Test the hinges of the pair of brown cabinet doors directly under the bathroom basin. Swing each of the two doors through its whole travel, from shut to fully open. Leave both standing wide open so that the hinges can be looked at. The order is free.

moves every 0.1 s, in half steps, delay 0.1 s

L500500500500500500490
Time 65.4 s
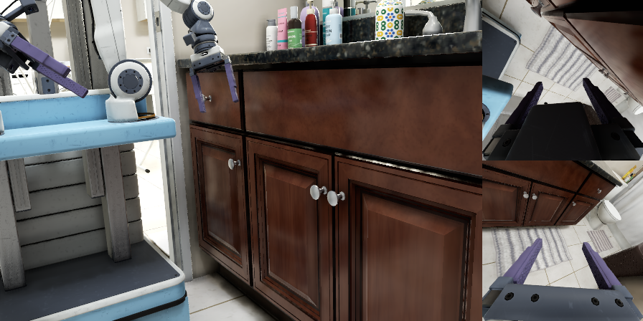C512 R431507437583552480504458409080e347427497 L485529532517593467593474476080e416428538

L504498480
L510498449503504499483
L520506414508508496500
L530518392511514493496
L537536382514518490500
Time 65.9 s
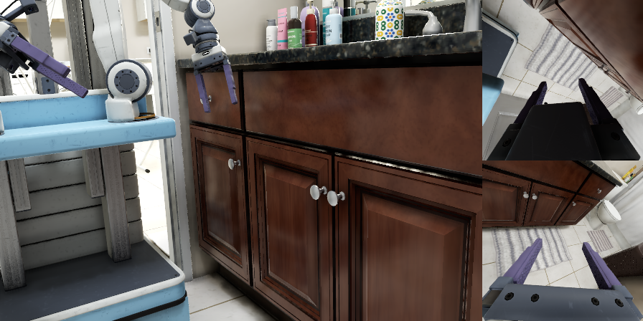C512 R431507437583552480504458409080e347427497 L487529523518593469592473473059e415428540

L543552382516522488497
L550564388519524487500
L556572394521526486497
L563574398522528484500
L569576400522530482500
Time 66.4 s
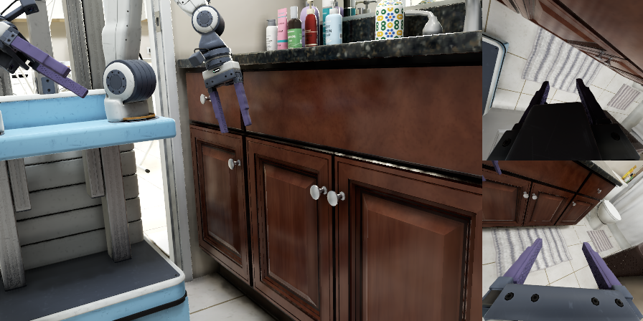C512 R431507437583552479504458409080e347427497 L497541500521596479584472454053e435427538

L576572404522532482500
L583568409524532484496
L589560415524530484500
L596554421524530484500
L599548426522530484500
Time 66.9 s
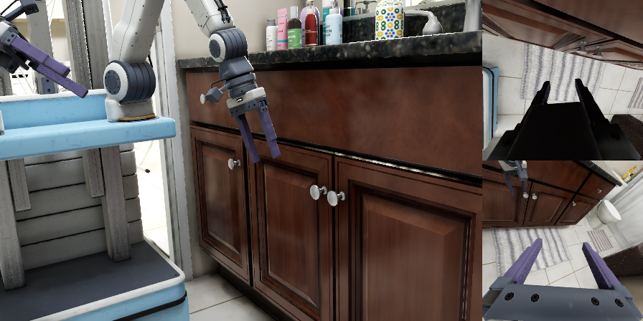C512 R431507437583552479504458409080e347427497 L513555481528595490569473433049e457436518

L599542430522528484496
L595536437521526486500
L586530445519522485500
L564520461514518490500
L536512478
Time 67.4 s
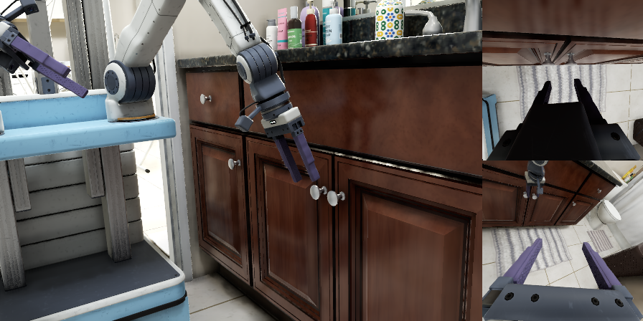C512 R431507437583552479504458409080e347427497 L532563468537593498552478417045e470449503

hold
L505500497
hold
hold
L522514505
L541528511
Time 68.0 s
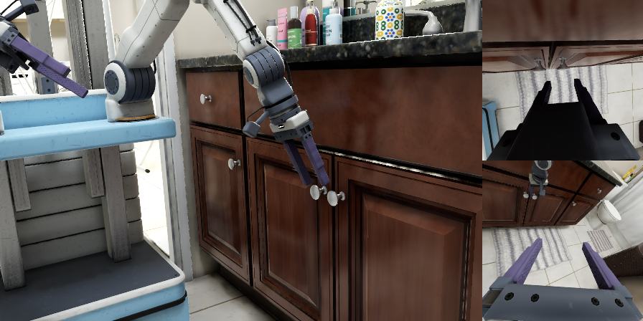C512 R431507437583552480504458409080e347427497 L535564466538592499549479415045e473453501

L551544512
L548550509
L536552505
L525548501
L515534500
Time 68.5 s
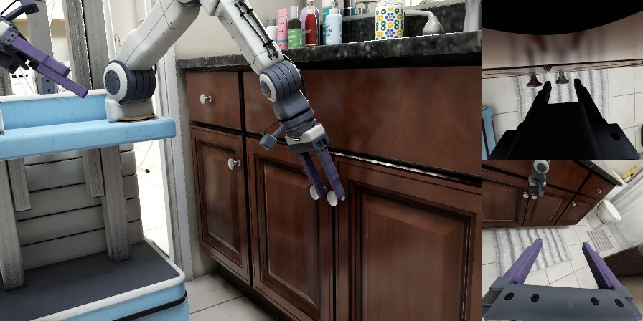C512 R431507437583552480504458409080e347427497 L544572467538592499549479415045e480460500

hold
hold
L500500500500500500460
L498500499500500500460
L498500499500500500460
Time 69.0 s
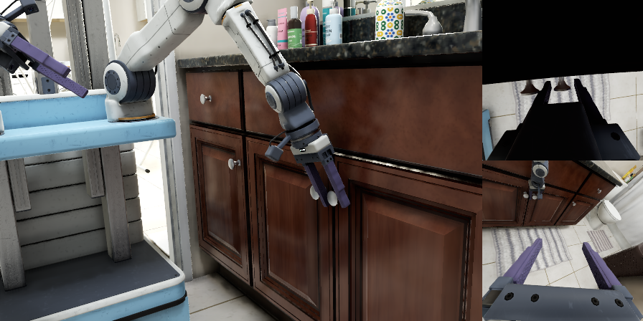C512 R431507437583552480504458409080e347427497 L546577467538592499549479415045e482464499

L501498498501500498490
L500498500501500498490
L500498500500500500490
hold
L500498500500500500500
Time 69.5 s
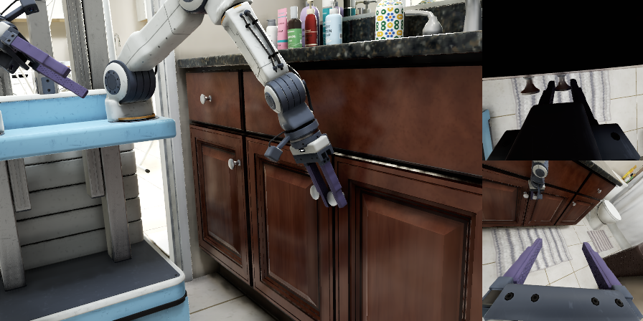C512 R431507437583552480504458409080e347427497 L546577467539592499549479415030e482463499

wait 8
L501496498
hold
hold
hold
L483496486500492500500
L465496472500484500500
L440496450500472500500
L425496433500466500500
L417496417500460500500
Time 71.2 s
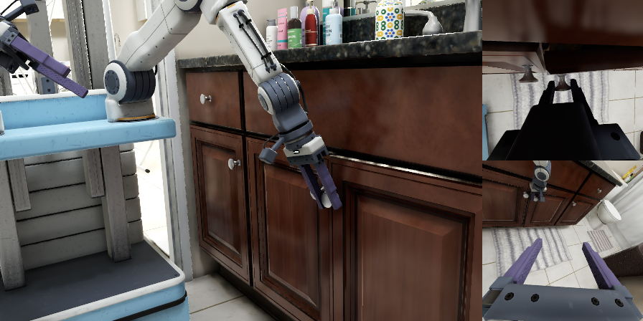C512 R431507437583552480504458409080e347427497 L541577464539592502555479419030e479463496

L417496409499458502500
L422498402499458502500
L427498398499458502500
L433498391499460502500
L442498392497460501500
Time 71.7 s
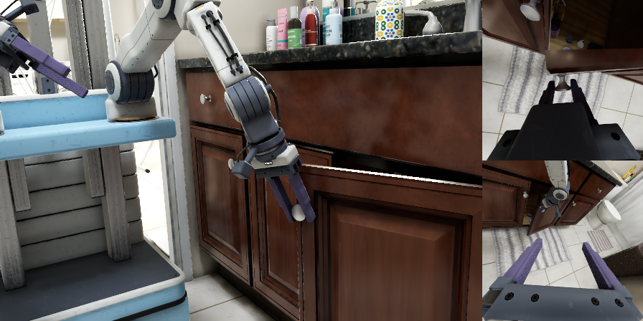C512 R431507437583552479504458409080e347427497 L524577447536592514577479439030e469469482

L455498402498466499500
L466498420498472499518
L481498448
hold
hold
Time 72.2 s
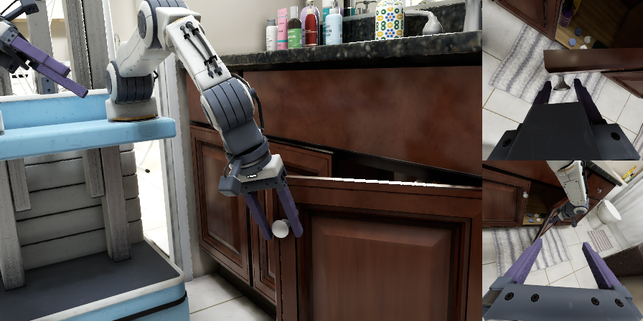C512 R431507437583552479504458409080e347427497 L515576428532592522589479460048e464483472

L497494497
L488470492500500500500
L479436485498500499485
L479400479491504501500
L488380479480510502479
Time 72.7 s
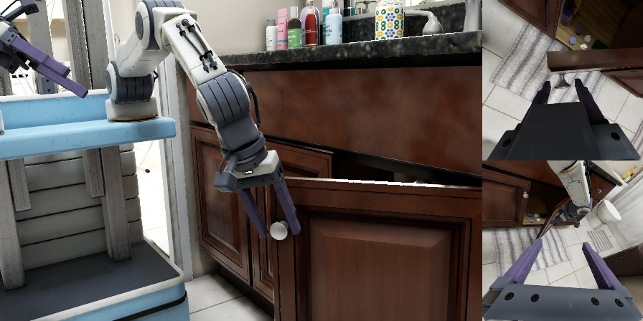C512 R431507437583552480504458409080e347427497 L513572426532592522589478460036e463481471

L506376494470516501500
L527384513462520501485
L551406539460520502500
L574434559460520502500
L591474564462518501500
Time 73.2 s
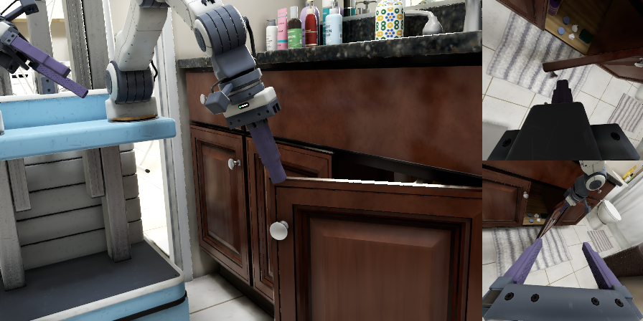C512 R431507437583552480504458409080e347427497 L515549426532595499585471456000e461459485

L599510558466516500500
L590548541473514500500
L571570520477512499500
L538572487483508501500
L509558457489506501500
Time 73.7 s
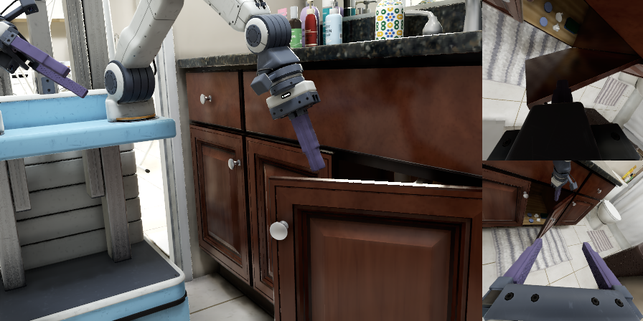C512 R431507437583552480504458409080e347427497 L533551436529592474580461454000e471454497

L485536433492506498500
L471518420495512494500
L465506405495522490500
L462502392494532486500
L467500377491538481500
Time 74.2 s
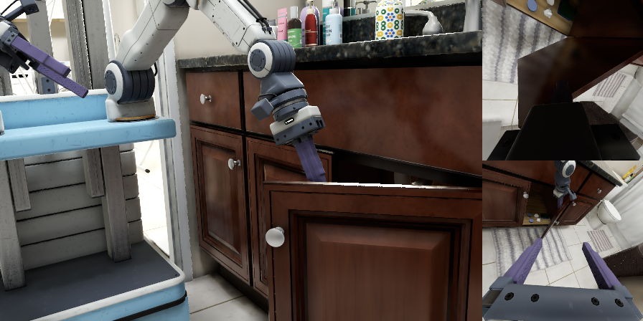C512 R431507437583552480504458409080e347427497 L531559423529590466576457451000e472461491

L475500364489538476500
L486500355483532474500
L500500351477526472500
L515500352468518473500
L526498355464512474500
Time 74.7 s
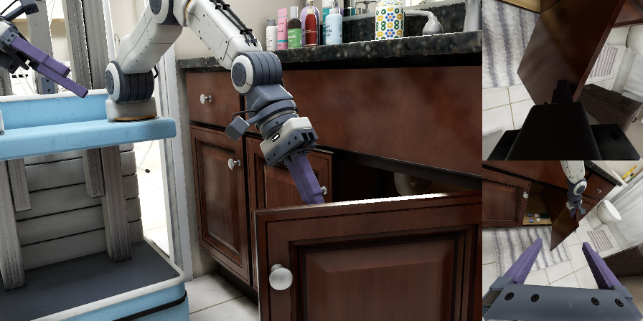C512 R431507437583552479504458409080e347427497 L527559396533581451554441439000e470472480

L537498369462506475500
L543498383462504475500
L542498406465502477500
L540498426469500480500
L534498446474500483500
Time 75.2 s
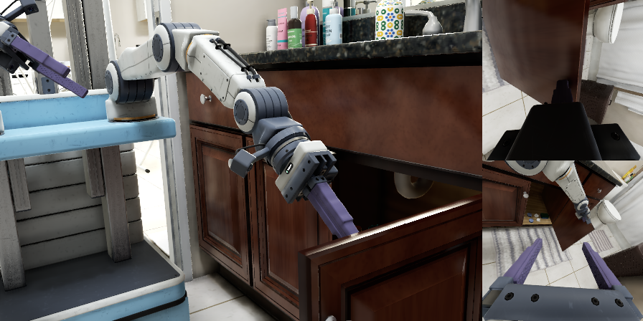C512 R431507437583552479504458409080e347427497 L533559369542559431538420454000e471496472

L526500462479500487500
L517500480
hold
L503498497
hold
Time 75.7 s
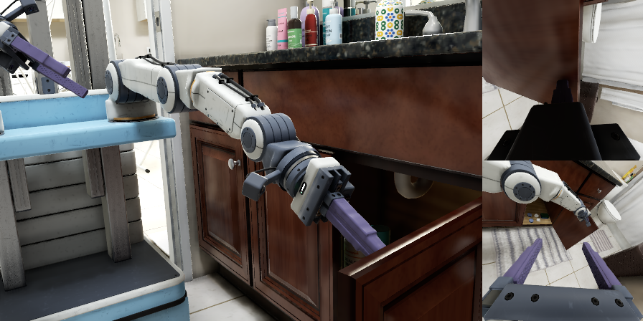C512 R431507437583552480504458409080e347427497 L538559361546546424531412465000e471513471

hold
hold
L503498499
L503496509502498501510
L503492530508498502507
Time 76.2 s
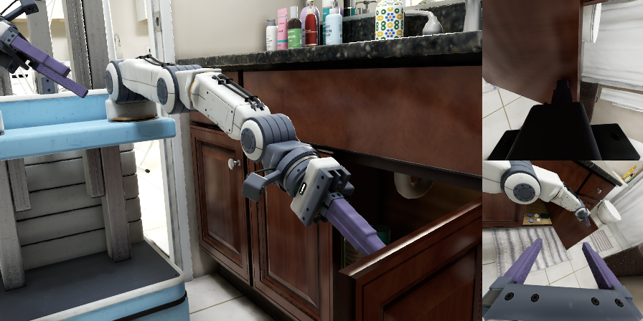C512 R431507437583552480504458409080e347427497 L538559361546547424531412465000e471513471

L506478548512498502500
L501484578523498507508
L495482603531498508500
L496476627537498509507
L494476641541498511500
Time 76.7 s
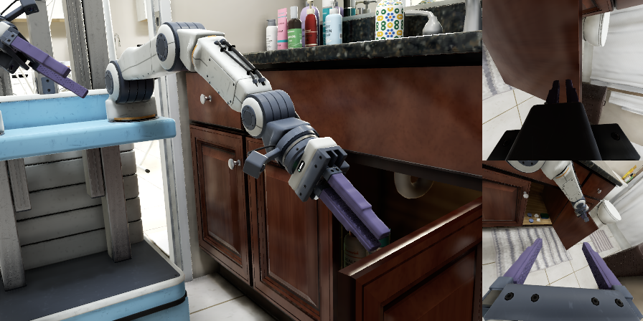C512 R431507437583552480504458409080e347427497 L538556375546557432534418454018e472493473

L492480646545498512507
L490482648546498512500
L487486649546496512506
L485488648546496512500
L483492650546496512504
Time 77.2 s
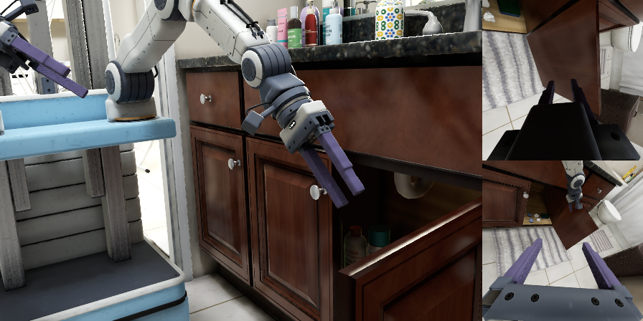C512 R431507437583552480504458409080e347427497 L537552404542578453541438433031e471468484

L480496651548496513500
L478500650548496513500
L474504649548496513500
L475508647548496513504
L476512645546496512500
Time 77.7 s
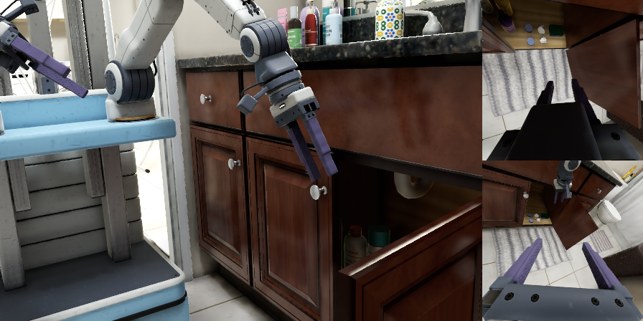C512 R431507437583552480504458409080e347427497 L533552435535592482546466418039e469456493

L479518642545498512500
L482522637543498511500
L491532631541498511505
L500540621537498509500
L515550607529498507500
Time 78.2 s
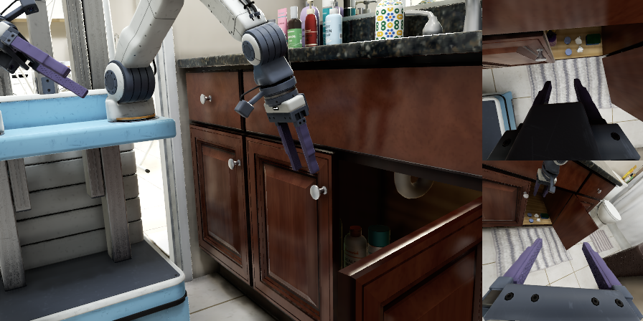C512 R431507437583552480504458409080e347427497 L529556463528595511549496413044e469452498

L530560585520498504500
L537566562
L540568540
L532564527
L524560518
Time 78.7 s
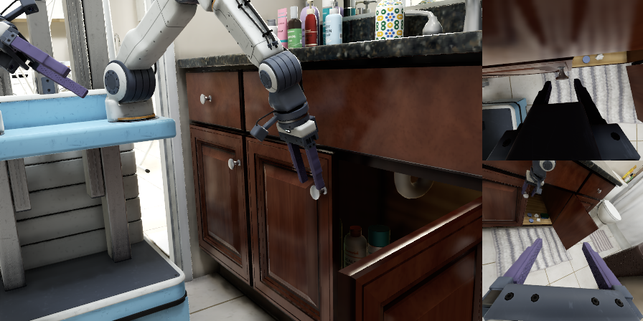C512 R431507437583552480504458409080e347427497 L536569478526594522550507414044e477458499

L513546510
hold
hold
L500502500
L500500500500500500460
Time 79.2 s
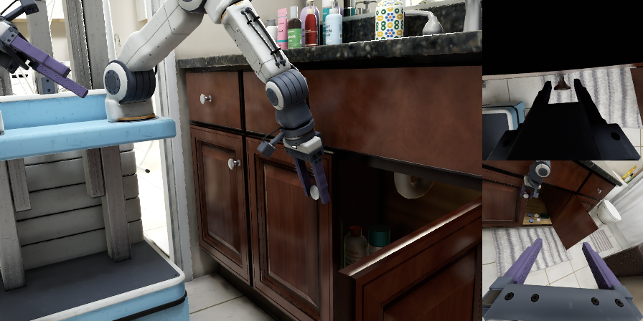C512 R431507437583552480504458409080e347427497 L538576480526594522550506414044e482463498

L500500500500500500460
L501500498500500500470
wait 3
L480500490500508500500
L458500481500516500500
L426500469500528500500
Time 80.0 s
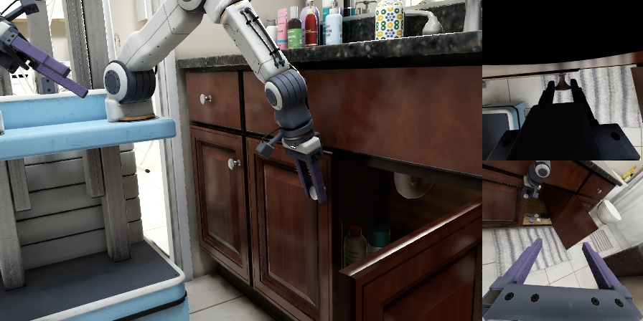C512 R431507437583552480504458409080e347427497 L537576480526594522548507413031e481463498

L403500463500536500500
L385500464500542500500
L378500468500542500500
L375500478500544500500
L373500485501544503500
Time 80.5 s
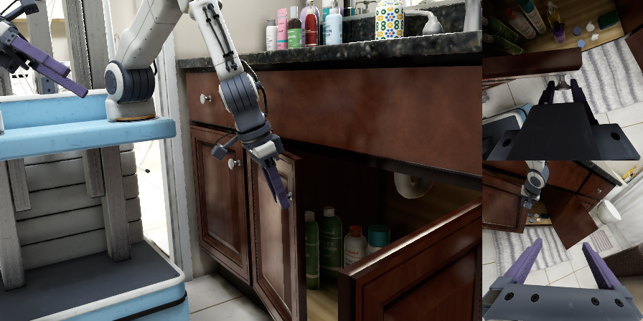C512 R431507437583552480504458409080e347427497 L516576473532594513523506403031e471456495

L372500494501542503500
L374500501501542503500
L389500505501536503500
L411500510502530501517
L443500507502518501500
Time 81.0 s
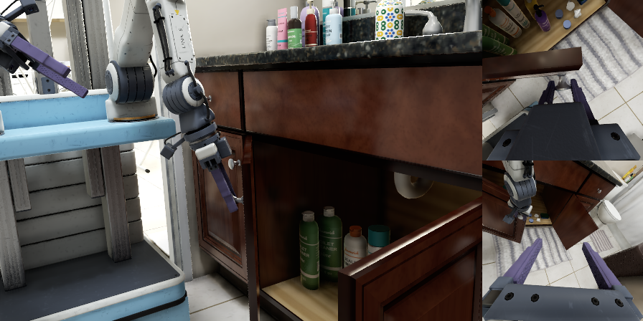C512 R431507437583552480504458409080e347427497 L491576472534594503493506400036e457448494

hold
hold
L496496501
L489470501
L479438500500500500487
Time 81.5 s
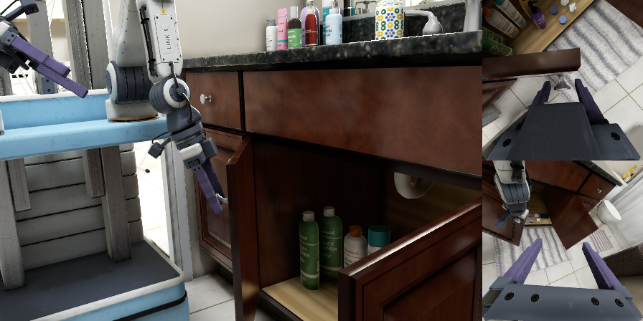C512 R431507437583552480504458409080e347427497 L486576473534594502488506401048e453447493

L479410500501498504500
L483398501501498511500
L499394504500496519480
L517396505500494527500
L538404506499492535485
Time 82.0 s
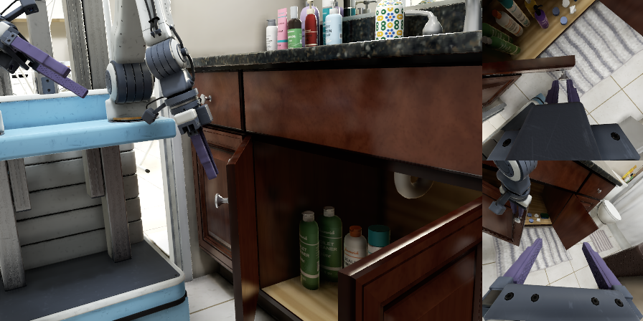C512 R431507437583552480504458409080e347427497 L483557474529596503489506401015e446436507

L565426508500492542500
L585458510498492546500
L593504517497492543500
L580544519499494537500
L548570521499494529500
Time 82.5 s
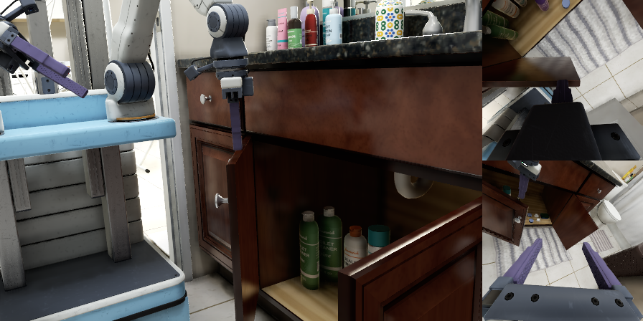C512 R431507437583552480504458409080e347427497 L498547476500600503495503400000e455436514

L506576521500496521500
L466556516498498512500
L435534515500498508500
L412514512505496510500
L396506518512492516500
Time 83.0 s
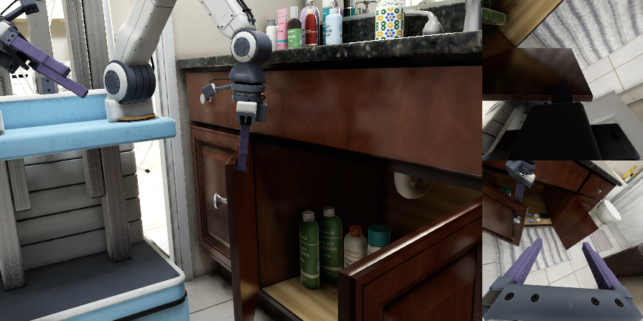C512 R431507437583552480504458409080e347427497 L496558479487599503497502400000e466443510

L381502526520490523500
L372500535526488525500
L364500548533488523500
L364498558536490520500
L369498570541490515500
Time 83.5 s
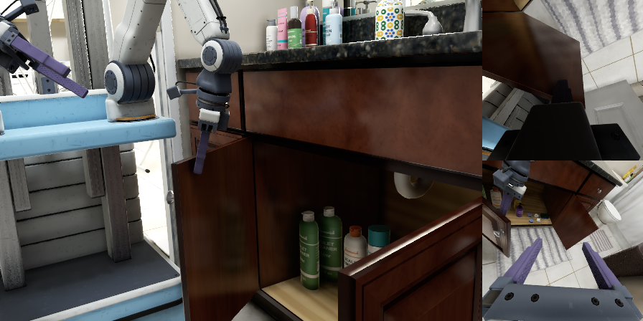C512 R431507437583552480504458409080e347427497 L471559486472594517503519402000e460440508

L379498580543492509500
L389500587545494504500
L402500587544496499500
L418500581539498495500
L435498574533498494500
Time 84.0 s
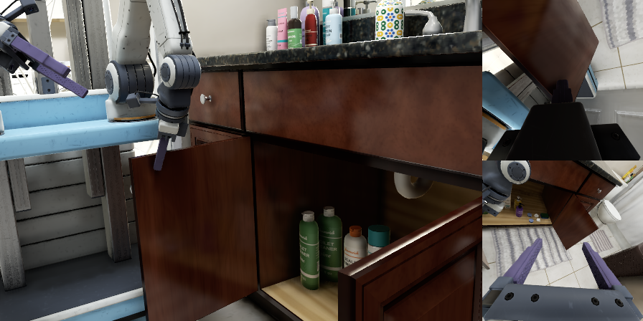C512 R431507437583552480504458409080e347427497 L447559503467584543507548412000e452440504

L451498562528500492500
L463498551523500493500
L473500540517500493500
L480500529512500495500
L488500519
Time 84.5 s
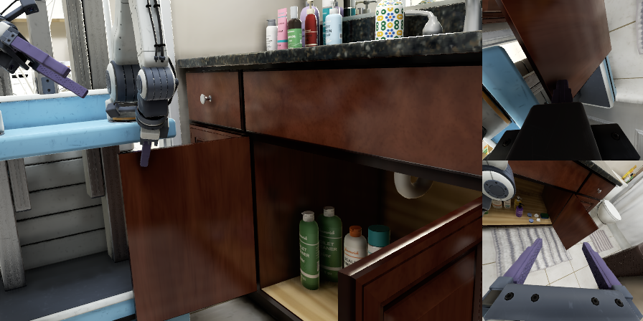C512 R431507437583552480504458409080e347427497 L438559515471577557510562422000e447440500

L495500509
hold
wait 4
L498502499
hold
hold
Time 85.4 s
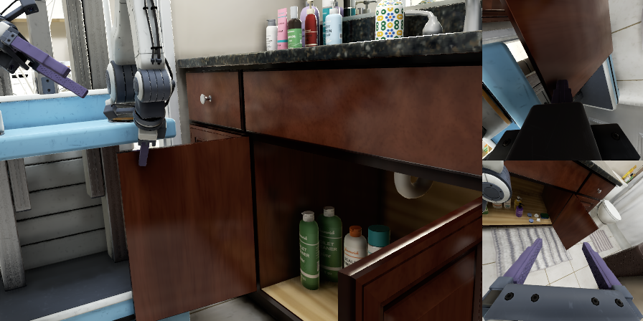C512 R431507437583552480504458409080e347427497 L436559517472576559510563423000e446441499

L500500500
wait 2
L517490474493500496500
L533478449484498491515
L548468427473498485500
L553464424466498481525
L552466426462498480500
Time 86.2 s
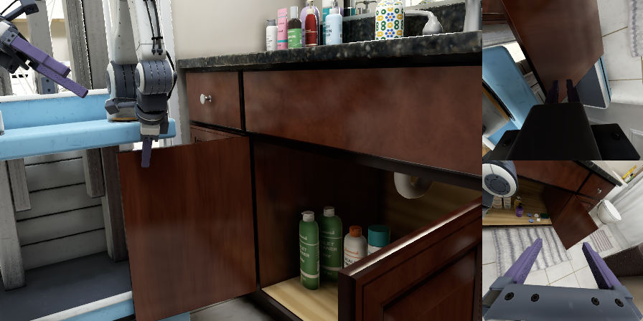C512 R431507437583552480504458409080e347427497 L440557510474581553513557419015e445438503

L551468432458498479513
L547470435458498479500
L547472437459498477510
L547474435459498477500
L548476433459498477511
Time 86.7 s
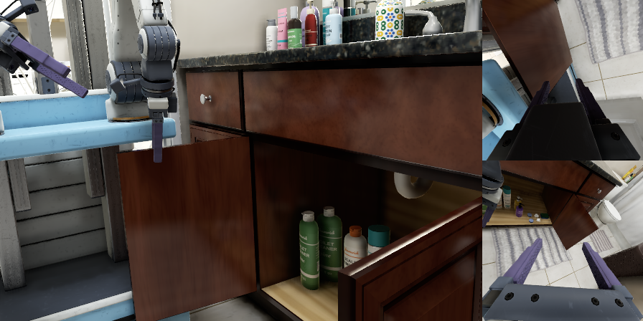C512 R431507437583552480504458409080e347427497 L451550495487595527521529407052e439431518

L549478429458498479500
L552478428458498479511
L553478424458498479500
L553478424458498479506
L549480431462498480500
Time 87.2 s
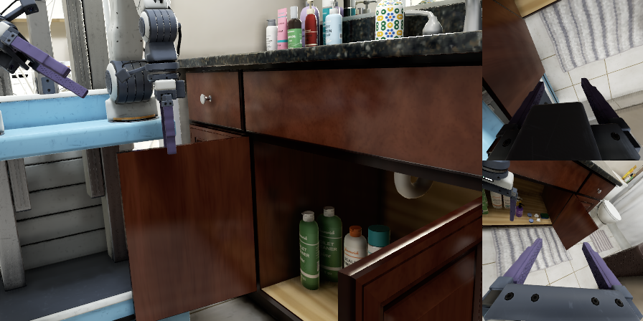C512 R431507437583552480504458409080e347427497 L461545481502600498525497403074e436428527

L541484442468498482500
L526488462
L514494481489498495500
hold
hold
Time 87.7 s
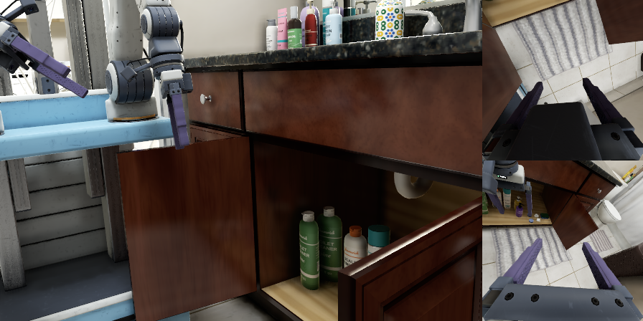C512 R431507437583552480504458409080e347427497 L469542470513597478524476406080e435428528

hold
hold
hold
hold
hold
